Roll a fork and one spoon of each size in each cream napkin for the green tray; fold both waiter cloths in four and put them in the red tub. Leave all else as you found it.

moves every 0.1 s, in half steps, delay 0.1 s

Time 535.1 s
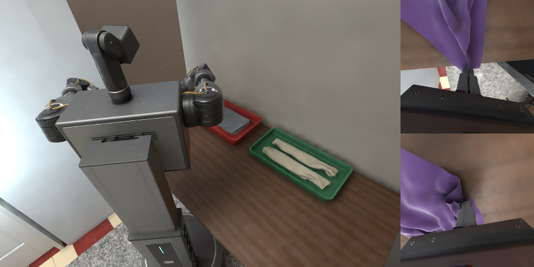C543 R442731496499600500566501425000e492627487 L392719454501599483547485413002e338625476

R515504483500500498500
R515504483
R515504481
R517504481498502498500
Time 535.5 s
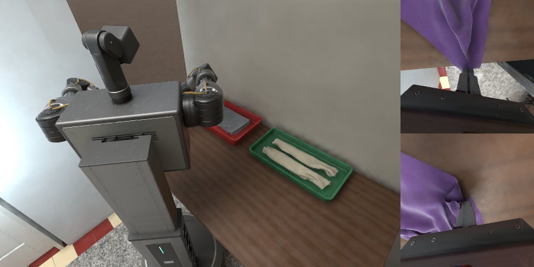C543 R445731494500600501566501425000e495627487 L392719454501599483547485413002e338625476

R517504483
R515504485
R513504485
R509504489
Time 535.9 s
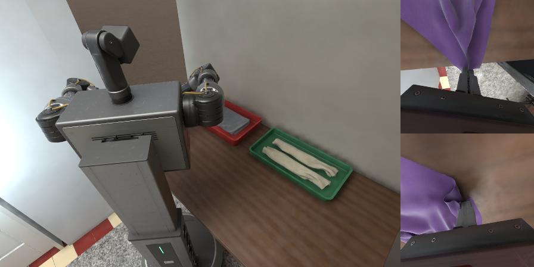C543 R448731490500600500566500424000e498627487 L392719454501599483547485413002e338625476

hold
R504504496
hold
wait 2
R502500500500498498510
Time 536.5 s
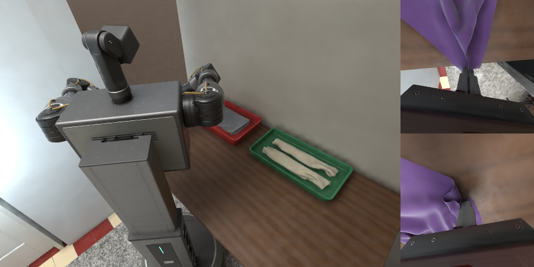C543 R448731489500600500565500424000e499627487 L392719454501599483547485413002e338625476

R500496500500498498515
R498492500
R496488502500500500510
R494486504
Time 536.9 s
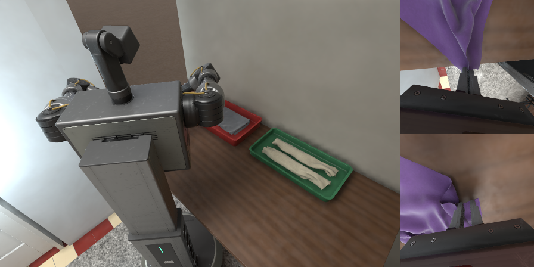C543 R448731489501600500566499425021e498627487 L392719454501599483547485413002e338625476

R492486507500500500509
R490488507
R490490507
R492492505
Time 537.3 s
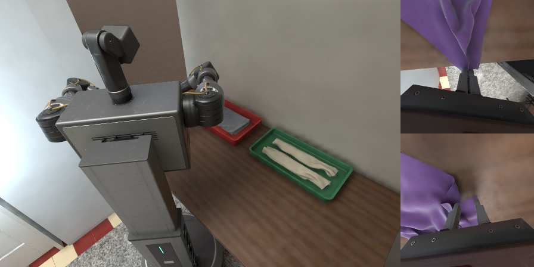C543 R447728491501600500566499425032e497625488 L392719454501599483547485413002e338625476

R494494504
R496496502
hold
hold
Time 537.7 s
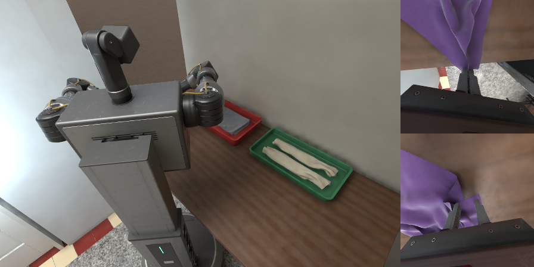C543 R446727491501600500566499425032e496624488 L392719454501599483547485413002e338625476

hold
R500502496500496502500
R500504494500492502496
R499508490500488502500
R499510488500486500500
R499512488500486500500
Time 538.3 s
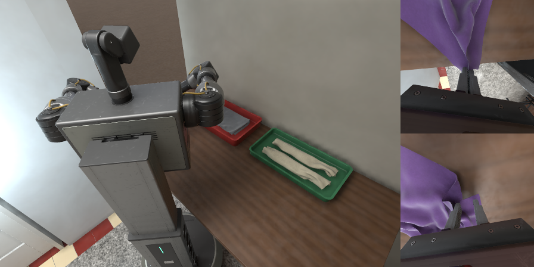C543 R446728490500600500569500428028e497625488 L392719454501599483547485413002e338625476

R499512490500488502500
R500512494
R500512498
hold
